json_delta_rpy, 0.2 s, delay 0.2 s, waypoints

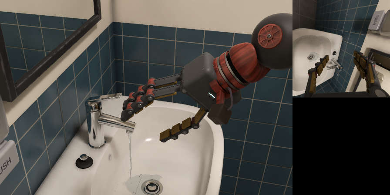R 162 504 1101, 5 72 -69, -27 67 69, 88. Camera -361 375 1494, 82 21 -53, 25 -97 0

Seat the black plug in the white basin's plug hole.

{"arm": {"position": {"x": 29.5, "y": 35.0, "z": -25.1}, "rotation": {"roll": -1.4, "pitch": 13.0, "yaw": -13.1}, "grip": 0.61}}
